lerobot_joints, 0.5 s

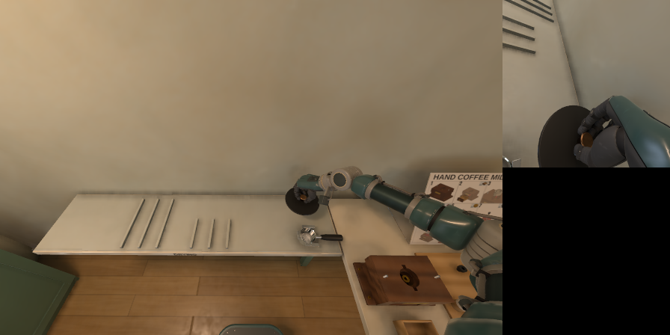R joints 57 57 -80 88 89 -37 -28, 556 -209 968, 0 0 -100, 65 76 0, 15, tips 15 29 124, 21 57 125, 4 60 126, -13 52 122, -27 54 109. Torso joints 883. Base. Head 0 47. Camera 134 -5 1604, 68 0 -73, 0 -100 0
{"j1.pos": 56.6, "j2.pos": 56.7, "j3.pos": -80.1, "j4.pos": 87.6, "j5.pos": 88.8, "j6.pos": -36.7, "j7.pos": -27.6, "grip.pos": 15, "thumb_x.pos": 15.3, "thumb_y.pos": 29.0, "thumb_z.pos": 124.2, "index_x.pos": 21.4, "index_y.pos": 56.8, "index_z.pos": 125.0, "middle_x.pos": 4.0, "middle_y.pos": 60.2, "middle_z.pos": 125.6, "ring_x.pos": -12.7, "ring_y.pos": 52.3, "ring_z.pos": 121.6, "little_x.pos": -27.4, "little_y.pos": 54.3, "little_z.pos": 109.0, "t1.pos": 883.2, "forward.pos": 0.0, "left.pos": 0.0, "turn_left.pos": 0.0, "pan.pos": 0.1, "tilt.pos": 47.0}

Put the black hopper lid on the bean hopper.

{"j1.pos": 65.1, "j2.pos": 61.2, "j3.pos": -77.8, "j4.pos": 105.6, "j5.pos": 80.3, "j6.pos": -47.2, "j7.pos": -7.6, "grip.pos": 0, "thumb_x.pos": 16.3, "thumb_y.pos": 47.0, "thumb_z.pos": 119.2, "index_x.pos": 20.3, "index_y.pos": 49.8, "index_z.pos": 123.0, "middle_x.pos": 4.4, "middle_y.pos": 50.5, "middle_z.pos": 121.2, "ring_x.pos": -12.7, "ring_y.pos": 52.9, "ring_z.pos": 121.7, "little_x.pos": -27.5, "little_y.pos": 54.2, "little_z.pos": 109.0, "t1.pos": 883.3, "forward.pos": 0.0, "left.pos": 0.0, "turn_left.pos": 0.0, "pan.pos": 0.1, "tilt.pos": 47.0}
